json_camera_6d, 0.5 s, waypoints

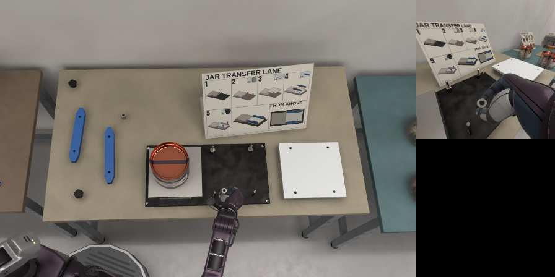R 60 189 1533, -37 -18 91, 83 -50 24, 7, tips 13 24 104, 14 51 105, 5 38 53, -9 36 47, -18 35 43. Base. Camera 1608, 3 -38 -93
{"arm": {"position": [0.060, 0.189, 1.533], "rotation": [-0.413, -0.847, -0.335, 0.831, -0.501, 0.241], "gripper": 0.007, "thumb": [0.013, 0.024, 0.104], "index": [0.014, 0.051, 0.105], "middle": [0.005, 0.038, 0.053], "ring": [-0.009, 0.036, 0.047], "little": [-0.018, 0.035, 0.043]}, "base": [0.000, 0.000, 0.000]}

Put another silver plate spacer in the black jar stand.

{"arm": {"position": [0.036, 0.186, 1.547], "rotation": [-0.479, -0.802, -0.356, 0.771, -0.579, 0.266], "gripper": 0.000, "thumb": [0.014, 0.039, 0.099], "index": [0.015, 0.037, 0.101], "middle": [0.005, 0.038, 0.053], "ring": [-0.008, 0.035, 0.048], "little": [-0.018, 0.035, 0.044]}, "base": [0.000, 0.000, 0.000]}
